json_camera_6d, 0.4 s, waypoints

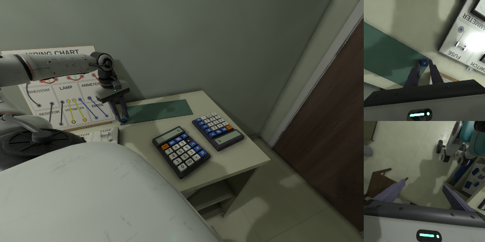R 444 240 -113, 0 77 64, -66 -48 57, 128. L -290 -19 649, 1 77 64, -61 51 -60, 30. Base. Head 49 40. Camera 436, 0 -77 -64
{"right": {"position": [0.444, 0.240, -0.113], "rotation": [-0.751, 0.425, -0.505, -0.660, -0.484, 0.574], "gripper": 0.128}, "left": {"position": [-0.290, -0.019, 0.649], "rotation": [0.792, 0.389, -0.470, -0.610, 0.511, -0.605], "gripper": 0.030}, "base": [0.000, 0.000, 0.000], "head": [0.849, 0.699]}

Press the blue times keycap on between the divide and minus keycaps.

{"right": {"position": [0.444, 0.240, -0.113], "rotation": [-0.751, 0.425, -0.505, -0.660, -0.483, 0.575], "gripper": 0.128}, "left": {"position": [-0.291, -0.012, 0.654], "rotation": [0.792, 0.389, -0.470, -0.610, 0.512, -0.605], "gripper": 0.030}, "base": [0.000, 0.000, 0.000], "head": [0.849, 0.699]}
